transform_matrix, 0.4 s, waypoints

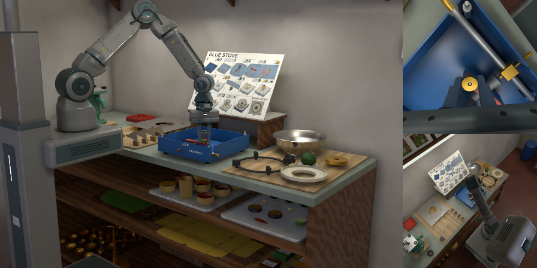R 457 -274 72, 0 0 -100, -79 62 1, 25. Base. Camera -855 -1404 508, 73 64 -23, 66 -75 0
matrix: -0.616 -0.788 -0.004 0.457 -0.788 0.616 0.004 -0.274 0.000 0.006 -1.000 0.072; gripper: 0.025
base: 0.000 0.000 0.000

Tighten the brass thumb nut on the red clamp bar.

matrix: -0.884 -0.468 -0.001 0.457 -0.468 0.884 0.006 -0.275 -0.002 0.006 -1.000 0.071; gripper: 0.000
